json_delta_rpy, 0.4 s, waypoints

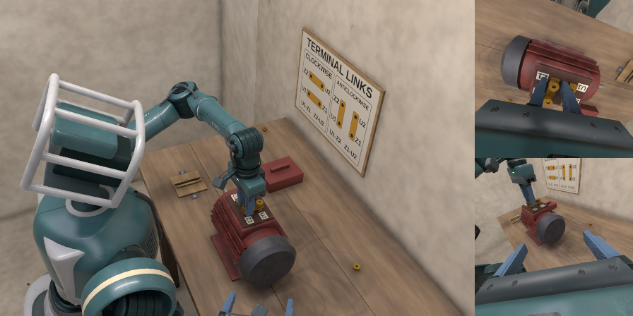R 297 -291 229, 57 75 -34, 81 -58 7, 110. L 389 -14 213, 0 0 -100, -7 100 0, 29. Base. Camera 37 -758 1074, 31 70 -65, 92 -40 0

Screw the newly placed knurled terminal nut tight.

{"right": {"position": {"x": -0.1, "y": 0.0, "z": 0.1}}, "left": {"position": {"x": 0.2, "y": -0.1, "z": 1.0}, "rotation": {"roll": -0.4, "pitch": 0.3, "yaw": 56.2}}}
